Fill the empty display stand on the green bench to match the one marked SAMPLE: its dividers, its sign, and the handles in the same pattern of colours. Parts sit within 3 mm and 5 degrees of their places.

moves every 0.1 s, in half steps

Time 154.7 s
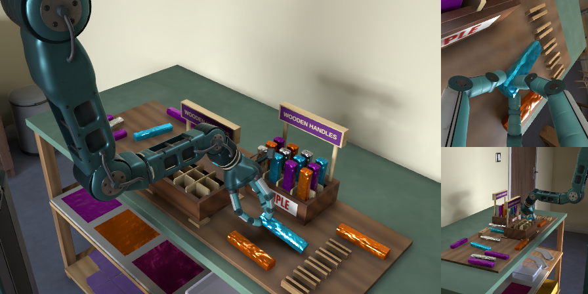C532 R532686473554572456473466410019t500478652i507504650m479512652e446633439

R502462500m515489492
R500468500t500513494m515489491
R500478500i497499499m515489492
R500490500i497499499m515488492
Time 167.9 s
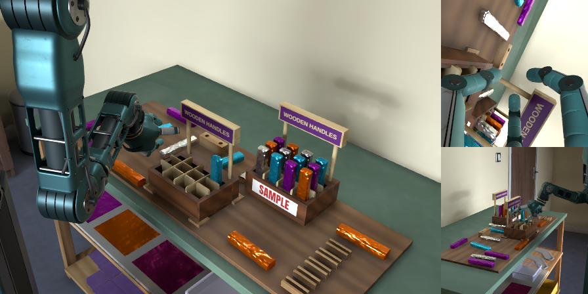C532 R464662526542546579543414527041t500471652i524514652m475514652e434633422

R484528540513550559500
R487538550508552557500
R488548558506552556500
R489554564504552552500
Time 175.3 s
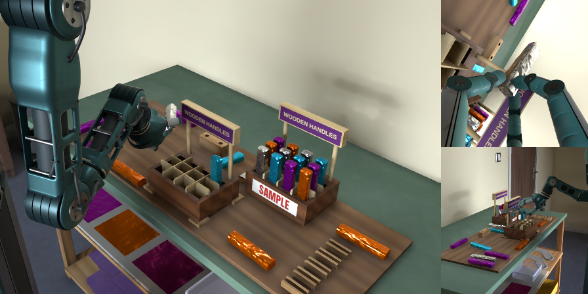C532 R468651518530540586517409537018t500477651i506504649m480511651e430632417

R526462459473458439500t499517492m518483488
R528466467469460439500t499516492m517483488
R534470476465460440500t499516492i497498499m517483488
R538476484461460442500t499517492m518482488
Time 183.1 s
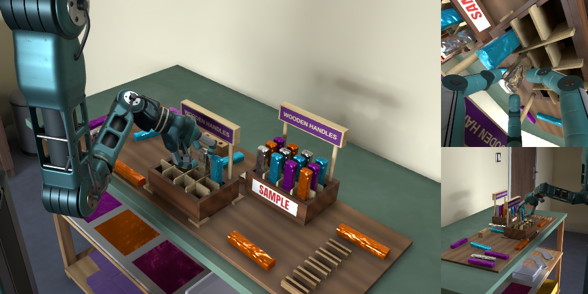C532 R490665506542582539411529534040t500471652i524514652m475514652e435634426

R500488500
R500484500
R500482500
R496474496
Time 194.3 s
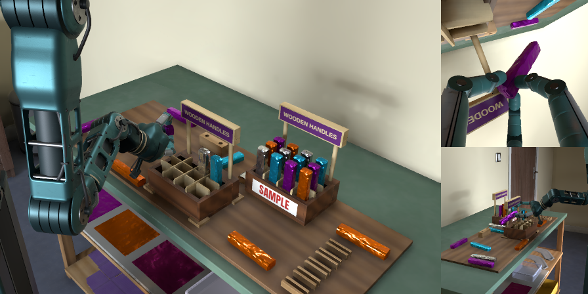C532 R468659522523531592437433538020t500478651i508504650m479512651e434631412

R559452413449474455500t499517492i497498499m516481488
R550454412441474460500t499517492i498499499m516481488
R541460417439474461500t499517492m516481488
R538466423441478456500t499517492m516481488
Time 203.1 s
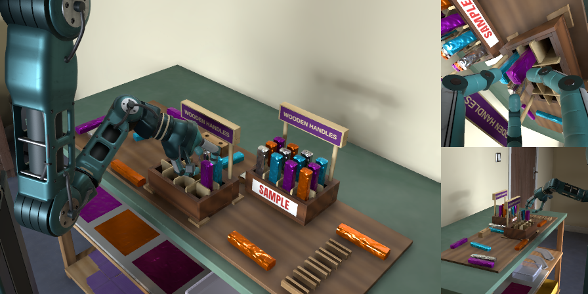C532 R492659490541581542410529533040t500471652i524514652m475514652e428631412

R495486494
hold
hold
hold
R500496500512512503500
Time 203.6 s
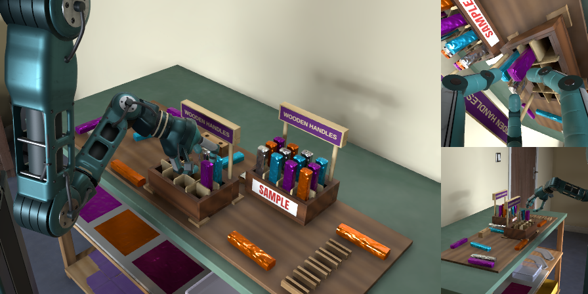C532 R492658490541581542410529533040t500471652i524514652m475514652e428631411

R500492498527522507500
R498490498539530510500
R498488496547538511500
R500486496554542514500
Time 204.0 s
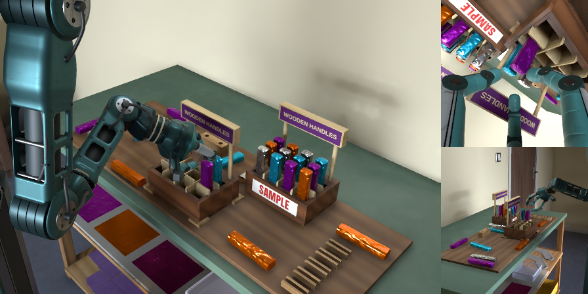C532 R491656489547570553419511558040t500471652i524514652m475514652e428630408

R504484496560544515500
R508484497562546517500
R512484497564546517500
R519484494564548517500
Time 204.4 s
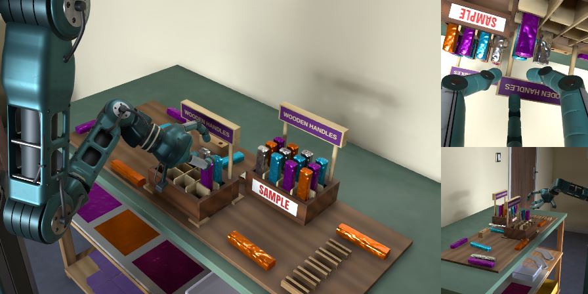C532 R493652489560549563444470577040t500471652i524514652m475514652e427629405

R523486493562548515500
R527488491562548515500
R531490488562550515500
R530492485560550515500
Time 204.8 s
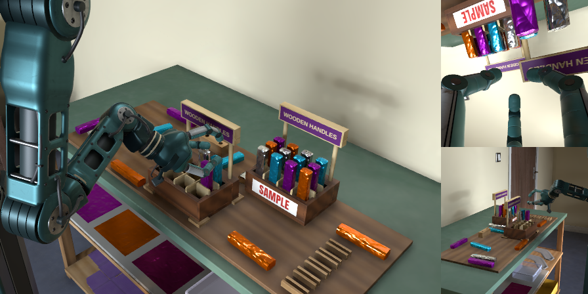C532 R500648487578528556477430568040t500471652i524514652m475514652e426629406

R530492479560552515500
R529496473560552515500
R527502471558552518500
R522506467556554518500
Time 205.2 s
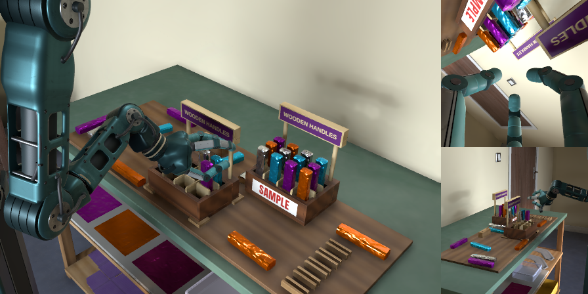C532 R506648481593518532507406533040t500471652i524514652m475514652e426630409

R520508466556556518500
R516512464555556520500
R512518462553556520500
R508522465553556520500
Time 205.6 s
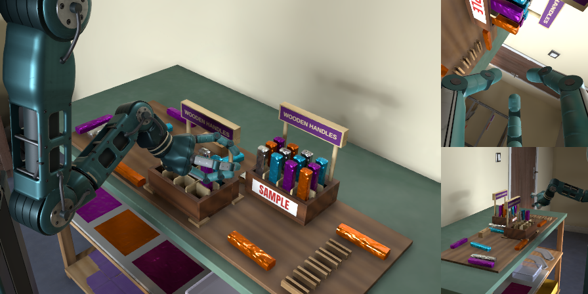C532 R510650472597525499525404486040t500471652i524514652m475514652e426631414

R506528467553558520500
R505534471551558520500
R503540475549558523500
R504546481549560523500
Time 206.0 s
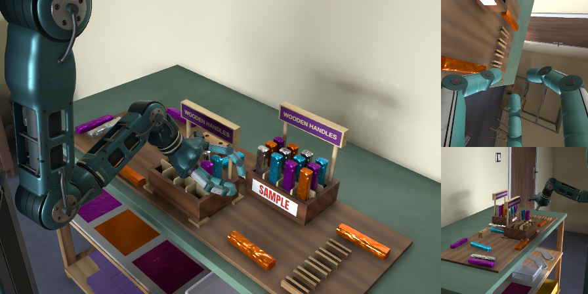C532 R510657465587542475523419446040t500471652i524514652m475514652e427632419

R505550487549560521500
R506556495548560519500
R506558499546562517500
R506558503540558514500
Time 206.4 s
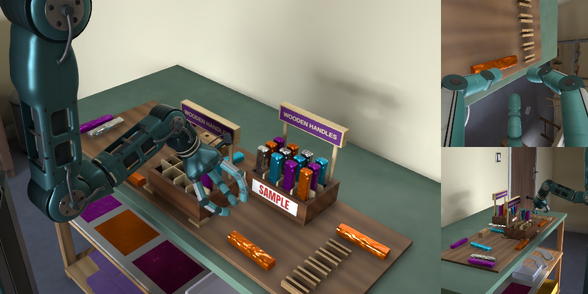C532 R511671463560569458496451413040t500471652i524514652m475514652e430633425

R505558508533552508500
R501554508527544503500
R499544510520534500500
R499524506510518501500
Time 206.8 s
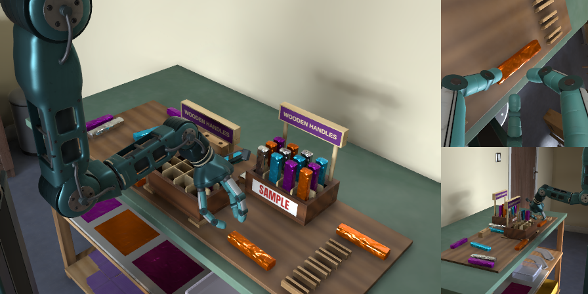C532 R511683464543579456467469411040t500471652i524514652m475514652e433634428

R500508502
hold
hold
R504514498500502498500t500498500i503501500m498501500
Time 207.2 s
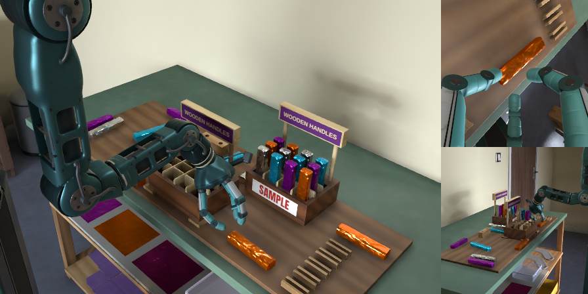C532 R511684465541580456465470411040t500471652i524514652m475514652e433634429

R508532495
R507538493
R507536493
R506530495502500500500
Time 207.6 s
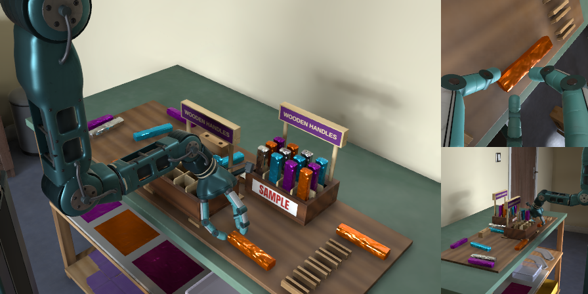C532 R513691463541580456464470412045t500469652i527516652m474515652e434634429

R504524496
hold
R500504498
hold
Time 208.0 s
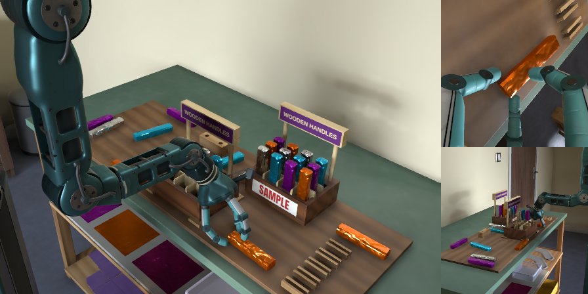C532 R513694463541580456464471412045t500469652i527516652m473515652e434634429

hold
R500502500t500502500i498499500m502499500
Rt500505500i496498500m504498500
R500502500i496498500
R500504500t500505500i496498500m504498500
Rt500505500i496497500m504498500
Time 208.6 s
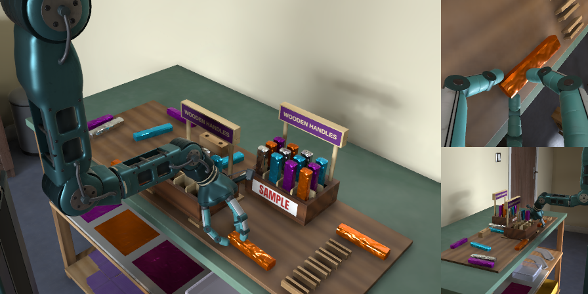C532 R513695463541580456464471412037t500474652i524514652m477513652e434634429

Ri496498500m504498500
Rt500499500i496497500m499500500
Ri496497500
Ri498499500
Rt500507498i493496497m509495497
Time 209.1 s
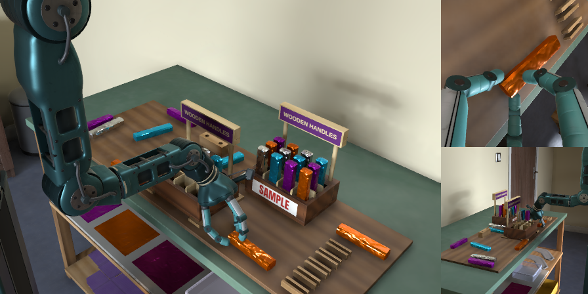C532 R513695463542580456464471412033t500474653i519511653m477513653e434634429

hold
Rt500507498
Ri493496497
Rt500507497i492495496m509495496
Rt500508497i491495496m510494496
Rt500509497i491495496m511493495
Rt500510496i490494495m512493494
Rt500511496m513492494
Rt500512495i489494495m514491493
Ri489493495m515491492
Rt500513494i488493495m517490492
Rt500514494m518489491
Rt500515493i487493494m519489490
R500502500t500516493i487492494m519488489
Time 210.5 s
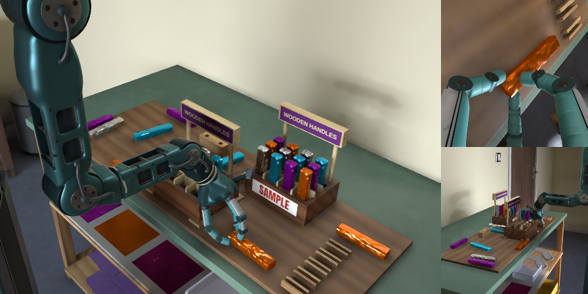C532 R513695463542579456463470412026t500477652i515509650m480512652e434634429

R500496500t500517492i486492493m520487488
R500488500t500518492i486492493m521486488
R498482500m522486487
R498476500t500518491i488493494m522486487
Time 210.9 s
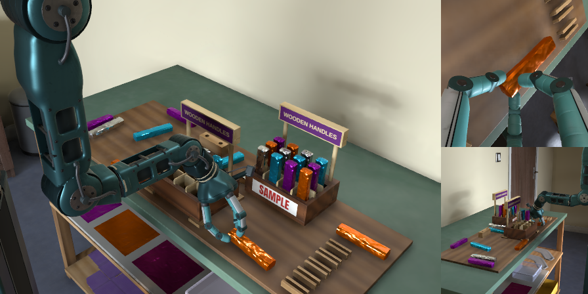C532 R513692463542580456464470412023t500478652i512507649m480512652e434634429

R500470500t500513494i496498499m516489491
R502464500i499499500m516489491
R502462500i501500501m516488491
R500462500m516487491
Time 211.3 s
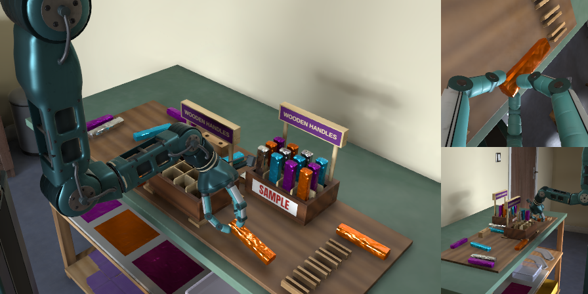C532 R513684463541580457464471412022t500478652i511506649m480512652e433634429

R500466500m515487491
R500472500t499513494m515487491
R500482500t499513494m515486491
Rt499513494m515486491
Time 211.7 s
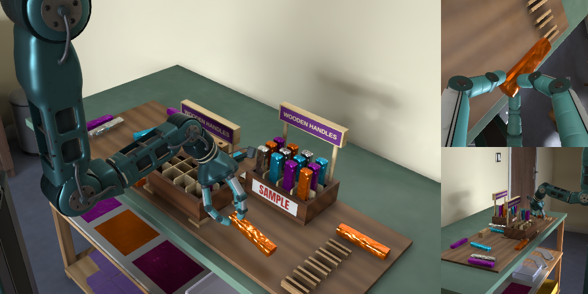C532 R513679463541580457464471412023t500478652i511506650m480512652e433634429

Rt499514494m515486491
Rm515485490
R500498500498498500500t499514494m515485490
R494486499494484501500t499514494m515485490
R486472498490468501500i500500501m515485490
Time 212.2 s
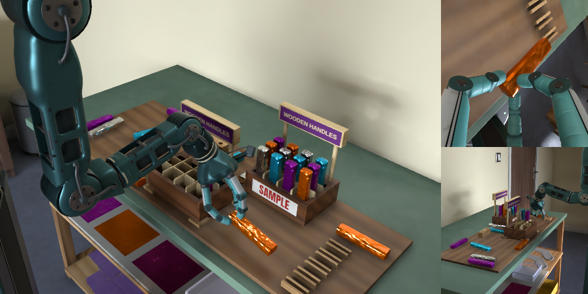C532 R513678463542580456466470411023t500478652i511506650m480512652e433634428

R479458496484456502500t499514493m515484489
R475448497476448501500t499515493m515484489
R472444499464440498500t499515493i499500500m516483489
R470442499455438495500t499517492i498499499m518482488
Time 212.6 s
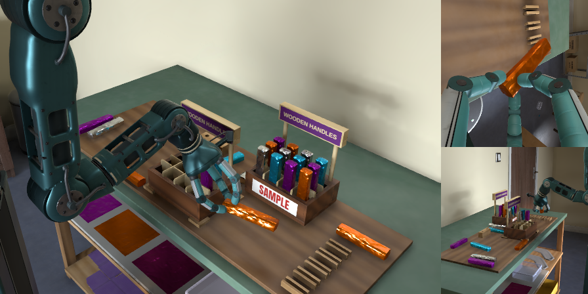C532 R508667462559572463503452412023t500478652i512507651m480512652e428633424

R470444499453438489500t499519491i496498498m520481486
R472448501452438485500t499519490i495497497m520480485
R474454501452440483500t499518491m519481487
R474458503454440481500t499518491i496498498m519481487
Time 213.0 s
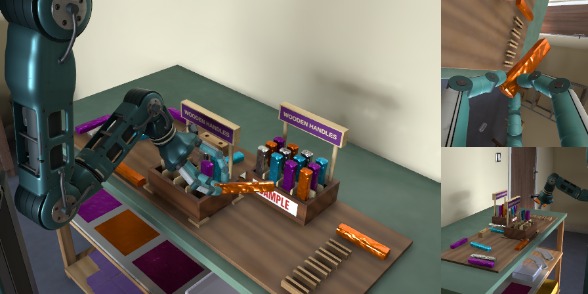C532 R502655463581553473532424444022t500478652i511507650m480512651e426632417

R477460507453440479500t499516493i499500500m516482489
R479460508451440477500t499513494i501501500m513485491
R479464510451442477500t499513494m513485491
R479468512449444478500t499514494m515484491
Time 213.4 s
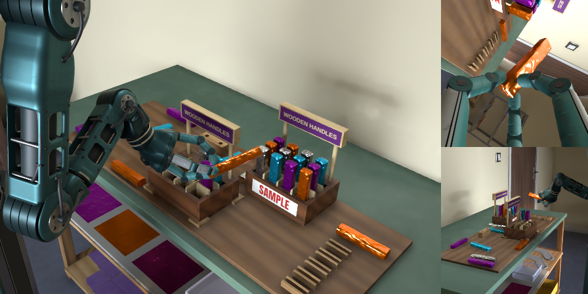C532 R498646465594533499533406491023t500478652i512507650m480512652e426629406

R481470512445448480500t499514493m515484490
R481474514443448480500t499514493i499500500m515484490
R482478520443448480500t499515493m516483489
R483482524441450480500t499514494m515484490
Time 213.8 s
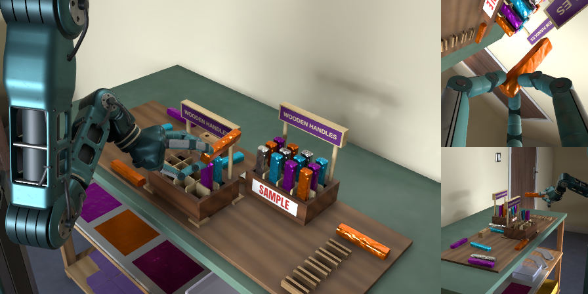C532 R493640469594524525513409540023t500478652i512507650m480512652e430627399

R485488528441452480500t499516493i498499500m517483489
R485492530440450483500t499518492i496498499m519481487
R483496530440450483500t499519491i494497498m521480486
R481500532442450482500t499518491i495498497m519481486
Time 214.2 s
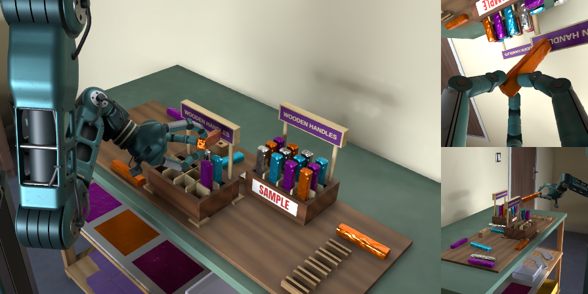C532 R490638476583529547480437575023t500478652i512507650m480512652e434627399

R481502530442450482500t499518492i495498498m519481487
R479504527441450480500t499518491i496498498m519481487
R479504525441450480500t499518491i497499499m519480487
R478506523439452481500t499518491i497499499m519480487
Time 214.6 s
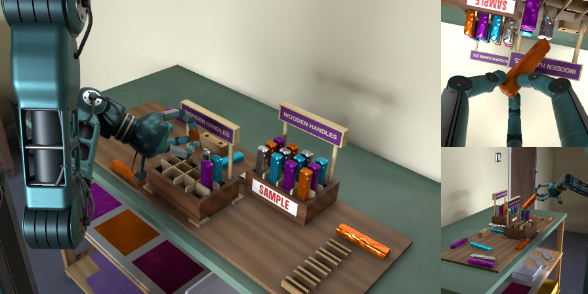C532 R485639483567544560444477580022t500478652i512507650m480512651e436627399

R478504523437454479500t499518491i497499499m519480486
R476504521439456479500t499518491i498499499m518480486
R478504517444462482500t499518491m518480486
R479502514450466487500t499518491m518480486
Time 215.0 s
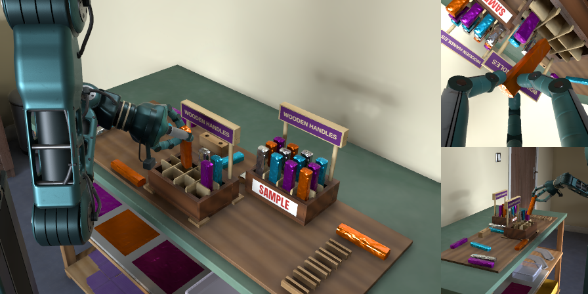C532 R480640487556562556421519558022t500478652i512507650m480512651e438629403

R483500510459470491500t499518491m518480487
R489498507469476493500t499515493i499500500m516482490
R494498503483488496500t499513494i501501500m513485492
R498500500496496498500t499513495m513485492
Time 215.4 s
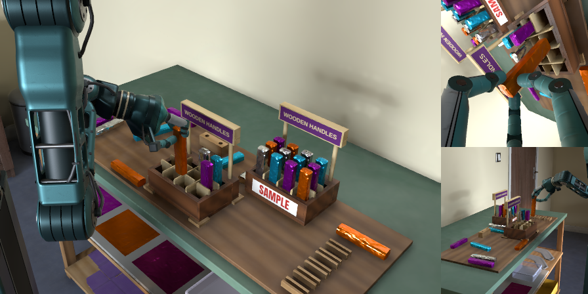C532 R477640488550571549414535538023t500478652i512507650m480512652e438630406

Rt499514494i500501500m515484490
Rt499514493m515484490
Rt499515493m515484490 B500500501
Rt499514493m515484490 B500500509
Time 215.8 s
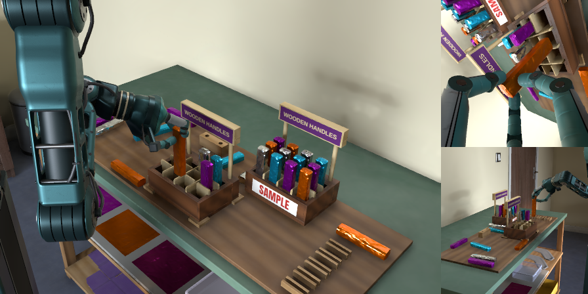C532 R477640488550571549414535537023t500478652i513507650m480512652e438630406

Rt499514493m515484490 B500500524
Rt499514494m515484490 B500500541
Rt499514494m515484490 B500500554
R498500502t499514494i499500500m515484490 B500500563
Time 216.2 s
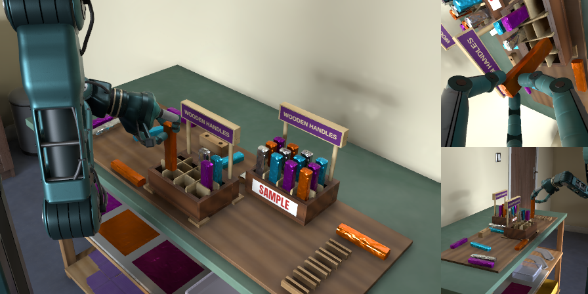C532 R469640494544571554410535528024t500478652i513507650m480512652e440630408

Rt499514494i499500500m515484490 B501500567
Rt499514494i499500500m515484490 B501500566
Rt499514494i499500500m515484490 B501500562
Rt499514494i499500500m515484490 B501500552
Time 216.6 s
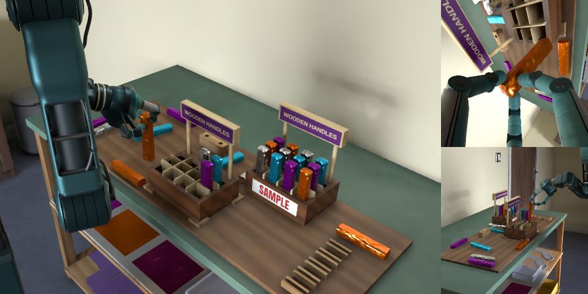C532 R455640504533571562407535510024t500478652i513507650m480512652e443630413

Rt499514494i499500500m515484490 B501500538
Rt499514494i499500500m515484490 B500500521
Rt499514494i499500500m515484490 B497500504
R502498498t499514494i499500500m515484490 B486500487
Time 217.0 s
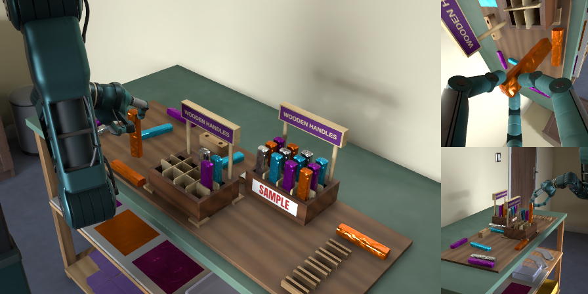C532 R448641506528571564406535502024t500478652i513507650m480512652e444630415

Rt499514494i499500500m515484490 B470501471
R495498494t499514494i499500500m515484490 B458502456
R491496491t499514494m515484490 B454503452
Rt499514494m515484490 B458502457
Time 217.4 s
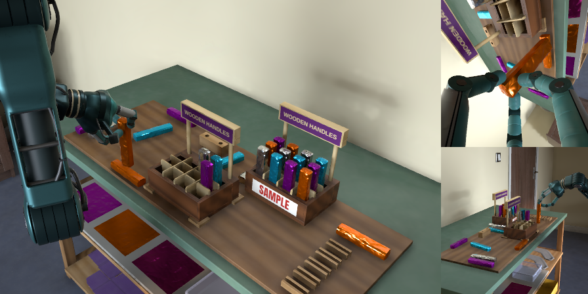C532 R443640494533571562407535511023t500478652i512507650m480512652e430630403

Rt499514494m515484490 B470502469
Rt499514494m515484490 B487501482
Rt499514494m515484490 B502501484
R511504507498500502500t499514494m515484490 B512501474
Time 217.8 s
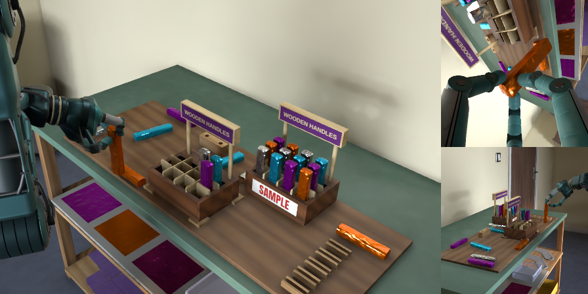C532 R441640487538571559408535517023t500478652i512507650m480512652e423630398

R506502501t499514494m515484490 B518501459
Rt499514494m515484490 B522500447
Rt499514494m515484490 B523500443
Rt499514494m515484490 B521500448
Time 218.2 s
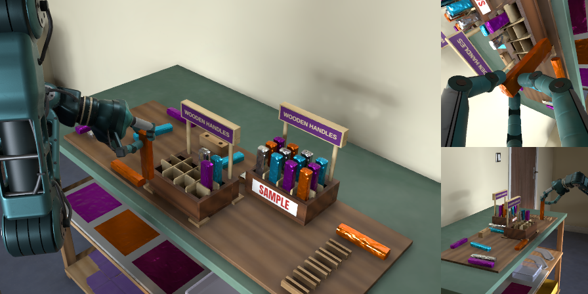C532 R460640483546572552411535531023t500478652i512507650m480512652e428630398

Rt499514494m515484490 B516501460
Rt499514494m515484490 B509501476
Rt499514494m515484490
R492498499t499514494m515484490
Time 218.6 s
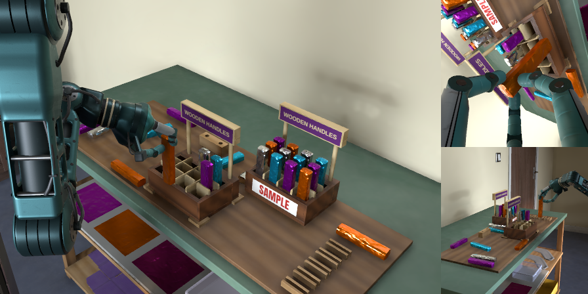C532 R471641480550572549414534538023t500478652i512507650m480512652e431630397

Rt499514494m515484490
Rt499514494m515484490
Rt499514494m515484490
Rt499514494m515484490
